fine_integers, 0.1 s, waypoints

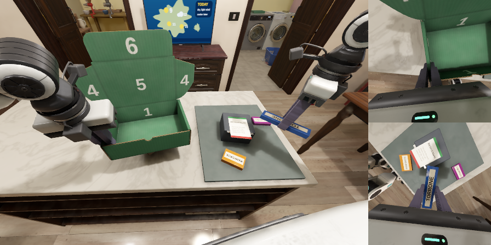R 362 -417 1034, 5 3 -100, 56 -83 0, 34. L 428 141 1016, 24 0 -97, 0 -100 0, 9. Base. Head -14 46. Camera 148 -20 1345, 68 -17 -72, -25 -97 0
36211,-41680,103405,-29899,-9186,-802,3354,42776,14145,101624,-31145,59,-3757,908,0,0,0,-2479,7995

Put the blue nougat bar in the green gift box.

38099,-36385,106044,-28108,-13567,-781,3112,42794,14140,101683,-31170,54,-3859,0,-1,0,3,-2450,7993
